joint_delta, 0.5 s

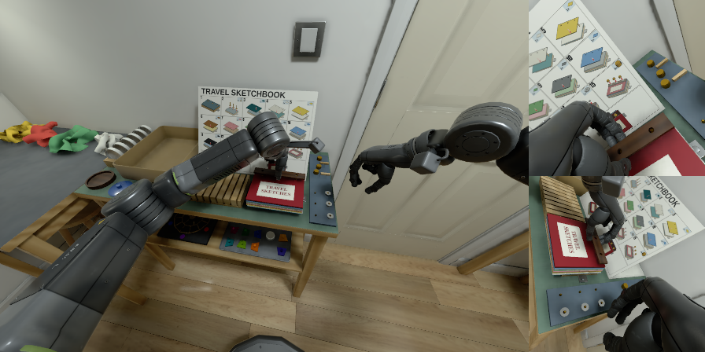R joints 107 65 -84 112 90 -64 12, 505 -224 927, 0 1 -100, 79 61 1, 18, tips 15 30 124, 24 63 126, 7 63 125, -10 40 66, -22 39 60. L joints 84 13 -63 90 41 -91 54, 597 -12 880, 2 -1 -100, -99 14 -2, 20, tips 15 -28 124, 23 -63 125, 6 -63 125, -10 -43 56, -22 -42 51. Torso joints 173. Base. Head 4 33. Camera 173 4 1258, 73 6 -68, 7 -100 -1

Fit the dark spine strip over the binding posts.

R500500500500500500500499t500500501i500500500m500500500r500500499l500500500 L489502497502491507508485t501489497i499506498m501505498r500500500l500500500 B500500500
